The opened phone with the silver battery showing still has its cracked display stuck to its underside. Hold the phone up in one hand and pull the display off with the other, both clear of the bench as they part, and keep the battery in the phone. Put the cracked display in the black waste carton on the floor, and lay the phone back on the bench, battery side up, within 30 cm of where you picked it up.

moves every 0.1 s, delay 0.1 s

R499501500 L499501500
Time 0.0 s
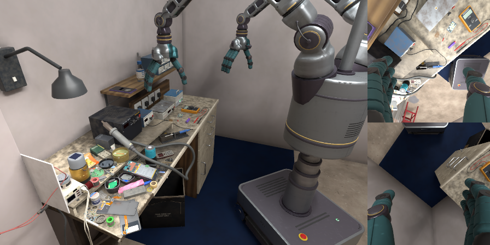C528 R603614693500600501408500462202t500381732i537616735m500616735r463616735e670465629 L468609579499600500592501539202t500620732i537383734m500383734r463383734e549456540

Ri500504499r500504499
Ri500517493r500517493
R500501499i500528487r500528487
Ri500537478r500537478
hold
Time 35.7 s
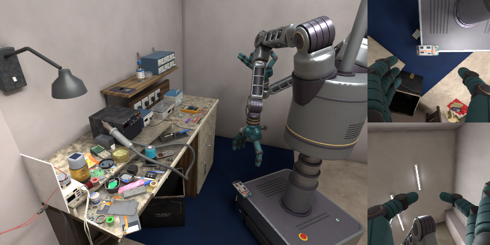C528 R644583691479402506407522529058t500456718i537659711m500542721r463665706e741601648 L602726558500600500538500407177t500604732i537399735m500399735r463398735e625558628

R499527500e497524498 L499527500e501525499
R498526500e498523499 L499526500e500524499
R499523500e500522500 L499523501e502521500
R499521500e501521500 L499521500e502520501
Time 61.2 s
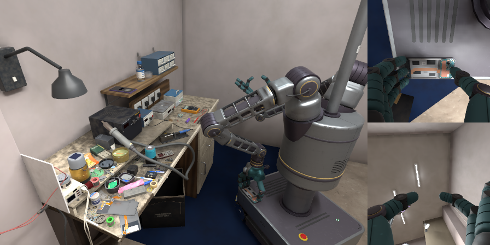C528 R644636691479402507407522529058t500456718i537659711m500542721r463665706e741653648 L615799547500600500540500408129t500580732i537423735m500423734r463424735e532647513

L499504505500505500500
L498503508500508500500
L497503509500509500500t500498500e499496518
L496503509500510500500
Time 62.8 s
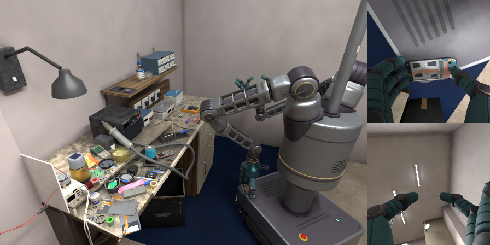C528 R644636691479402507407522529058t500456718i537659711m500542721r463665706e741653648 L612800558500600500497500400130t500580731i537423735m500422735r463423735e532638541

L495503510501508500500
L495503511500508500500m500502500
L494503511500508500500m500502500
L494503512501508500500
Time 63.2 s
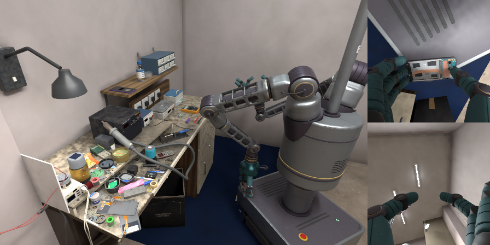C528 R644636691479402507407522529058t500456718i537659711m500542721r463665706e741653648 L610800561500600500486500401129t500580732i537423735m500423735r463423735e532635548

L494503511501508500500t500493500
L494503511500508500500
L494503511500508500500e504494515
L494503512501508500500
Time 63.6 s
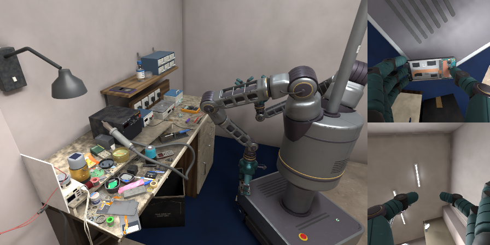C528 R644636691479402507407522529058t500456718i537659711m500542721r463665706e741653648 L608800565500600500474500404126t500579732i537423735m500424735r463423735e534631556

L494503511501508500500
L495503510501507500500t500495500
Lm500501500
L498503503m500501500
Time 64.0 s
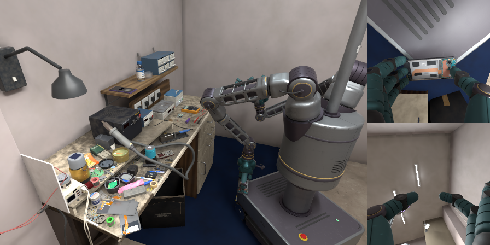C528 R644636691479402507407522529058t500456718i537659711m500542721r463665706e741653648 L606800569500600500464500407126t500578732i537423735m500424735r463423735e535628561

Lm500500501
Lt500496501m500500501
Lt500497501m500501500
L499502501500501500500m500501500
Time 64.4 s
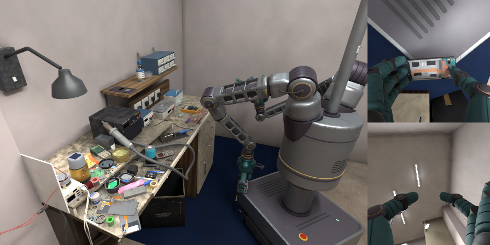C528 R644636691479402507407522529058t500456718i537659711m500542721r463665706e741653648 L606800570500600500463500407126t500578732i537423735m500423735r463423735e535628562

L499499501t500498500m500501499
L499496501500500500500t500499500
L499494500501495500500
L498494499501492500500t500504500i500498500m500498500r500498500e493500485
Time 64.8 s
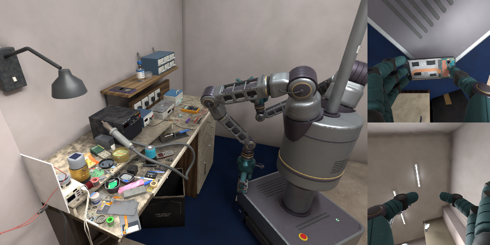C528 R644636691479402507407522529058t500456718i537659711m500542721r463665706e741653648 L606799570500600500462500407125t500576732i537423735m500423734r463423735e535626563

L498497498500494500500t500511500i500492500m500491500r500492500e495502488
Lt500516499i500487500m500486500r500487500
L500502500500499500500t500521500i500483500m500482500r500483500
Lt500518500i500482500m500482500r500482500
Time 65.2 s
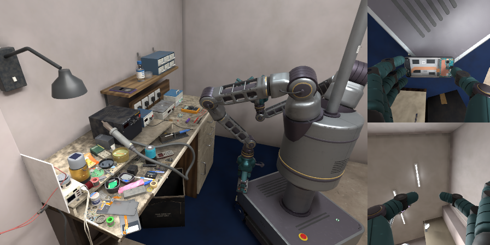C528 R644636691479402507407522529058t500456718i537659711m500542721r463665706e742653648 L605797569500600500469500405140t500585732i537416735m500416734r463416735e533626558

L499501500500500500500t500514500
L499501500t500510500
hold
Lt500503500
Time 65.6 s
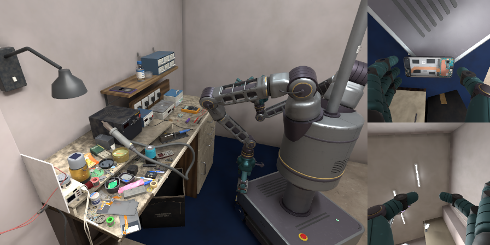C528 R644636691479402507407522529058t500456718i537659711m500542721r463665706e741653648 L605797570500600500470500405173t500601732i537400735m500400735r463400735e533627558

Lt500500499
hold
Lt500499500
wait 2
Le503497508
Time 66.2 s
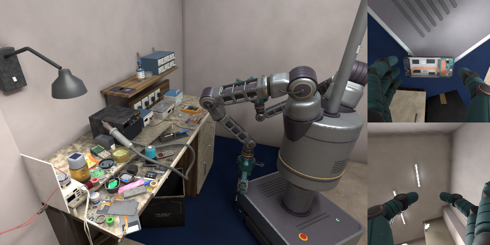C528 R644636691479402507407522529058t500456718i537659711m500542721r463665706e741653648 L605797569500600500470500405177t500605732i537399735m500399735r463399735e533627558

Le509492523
Le513488533
L500501500e515486536
Le518487537
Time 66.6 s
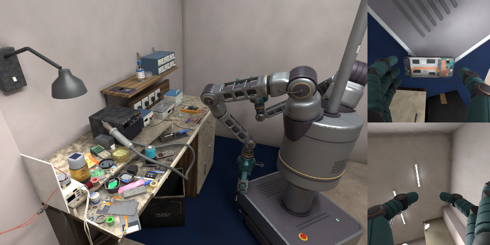C528 R644636692479402507407522529058t500456718i537659711m500542721r463665706e741653648 L605797570499600501470501405177t500604732i537399735m500399735r463399735e536624565

Le520488537
Le521489536
L500501500e522489535
Le523489534
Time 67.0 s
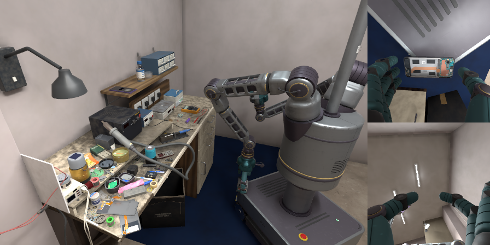C528 R644636691479402507407522529058t500456718i537659711m500542721r463665706e741653648 L605797570500600501470501405177t500604732i537399735m500399735r463399735e542620578

Le525491533
Le526491532
Le526492530
Le527493529
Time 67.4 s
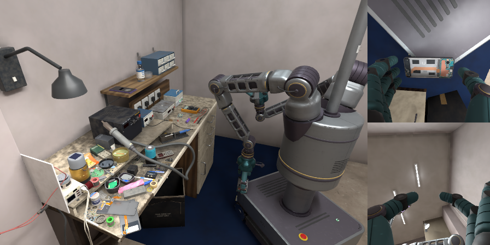C528 R644636692479402507407522529058t500456718i537659711m500542721r463665706e741653648 L606797570500600501470501405177t500604732i537399735m500399735r463399735e551616589

L499501499e527493528
Le528494527
Le529496525
Le529496524
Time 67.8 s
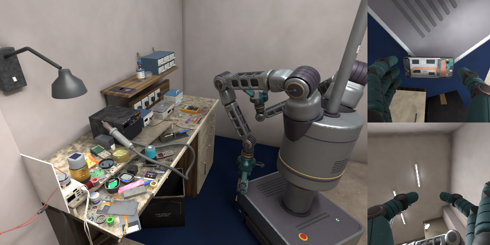C528 R644636691479402507407522529058t500456718i537659711m500542721r463665706e741653648 L605797570500600501470501405177t500604732i537399735m500399735r463399735e560614599

Le531496524
Le530497522
Le531496522
Le532499520
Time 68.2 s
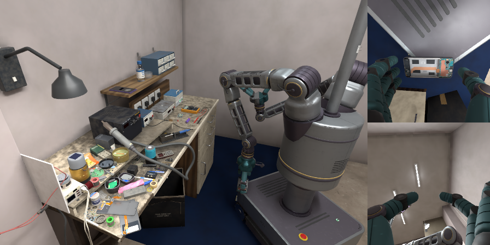C528 R644636692479402507407522529058t500456718i537659711m500542721r463665706e741653648 L605797570500600501470501405177t500604732i537399735m500399735r463399735e570613607

Le532499519
Le532499518
Le532499517
Le534501516
